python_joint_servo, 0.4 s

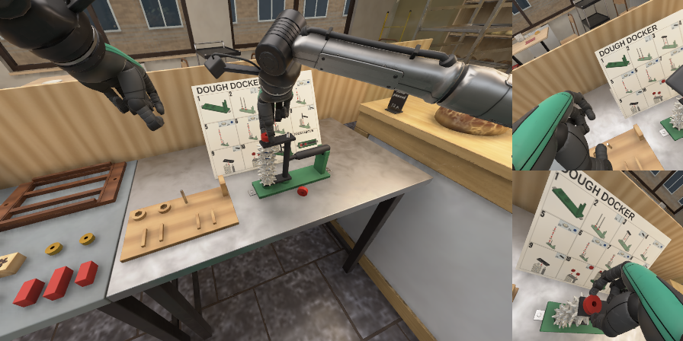R joints 115 12 -84 79 66 -80 58, 624 68 193, 0 1 -100, 99 17 0, 10, tips 6 29 124, 24 64 125, 6 45 70, -10 42 61, -22 41 55. L joints 133 72 -83 125 80 -94 85, 496 243 281, 13 -23 -96, -87 -50 0, 25, tips 16 -19 106, 16 -75 108, 7 -44 74, -10 -40 66, -21 -40 59. Torso joints 135. Base. Head 10 24. Camera 213 16 418, 75 16 -64, 17 -98 -5
right.servo_j([2.010, 0.210, -1.457, 1.374, 1.159, -1.392, 1.016])
right.gripper.move(0.010)
right.move_thumb(0.006, 0.029, 0.124)
right.move_index(0.024, 0.064, 0.125)
right.move_middle(0.006, 0.045, 0.070)
right.move_ring(-0.010, 0.042, 0.061)
right.move_little(-0.022, 0.041, 0.055)
left.servo_j([2.315, 1.258, -1.448, 2.177, 1.396, -1.636, 1.485])
left.gripper.move(0.025)
left.move_thumb(0.016, -0.019, 0.106)
left.move_index(0.016, -0.075, 0.108)
left.move_middle(0.007, -0.044, 0.074)
left.move_ring(-0.010, -0.040, 0.066)
left.move_little(-0.021, -0.040, 0.059)
torso.move(0.135)
base.move(0.000, 0.000, 0.000)
head.move(0.174, 0.418)

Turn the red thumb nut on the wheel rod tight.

right.servo_j([2.011, 0.210, -1.457, 1.376, 1.160, -1.394, 1.018])
right.gripper.move(0.000)
right.move_thumb(0.019, 0.038, 0.122)
right.move_index(0.016, 0.057, 0.123)
right.move_ring(-0.010, 0.042, 0.062)
right.move_little(-0.021, 0.041, 0.055)
left.move_little(-0.022, -0.040, 0.058)
head.move(0.172, 0.419)
